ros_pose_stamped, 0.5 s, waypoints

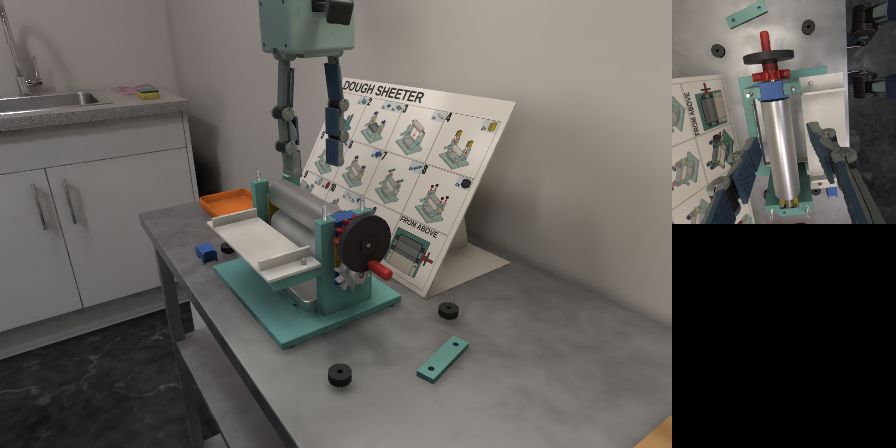R 470 114 1018, 1 0 -100, -99 -15 0, 56. Base. Camera 186 -389 1171, 49 78 -40, 84 -54 -2
pose: {position: {x: 0.4698, y: 0.1141, z: 1.0176}, orientation: {x: -0.758, y: 0.652, z: -0.003, w: 0.000}}
gripper: {position: 0.0564}
base: {forward: 0.0000, left: 0.0000, turn_left: 0.000}

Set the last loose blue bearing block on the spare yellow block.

pose: {position: {x: 0.4319, y: 0.2252, z: 1.0115}, orientation: {x: -0.905, y: 0.425, z: 0.001, w: 0.000}}
base: {forward: -0.0001, left: 0.0001, turn_left: 0.000}
